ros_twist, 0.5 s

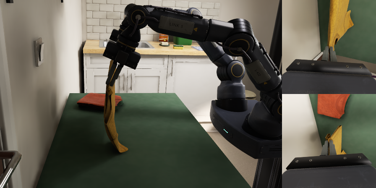R 662 -177 308, 37 -3 -93, -92 8 -37, 3. L 694 214 306, 38 -3 -93, -92 8 -38, 3. Base. Camera 726 1060 551, -15 -94 -32, -99 14 4

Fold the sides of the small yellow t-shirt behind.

right_twist: {linear: {x: 0.054, y: -0.008, z: 0.092}, angular: {x: -0.03, y: -0.17, z: 0.06}}
right_gripper: {position: 0.000}
left_twist: {linear: {x: 0.029, y: -0.007, z: 0.091}, angular: {x: -0.02, y: -0.17, z: 0.05}}
left_gripper: {position: 0.000}
cmd_vel: {linear: {x: 0.000, y: 0.000}, angular: {z: 0.000}}
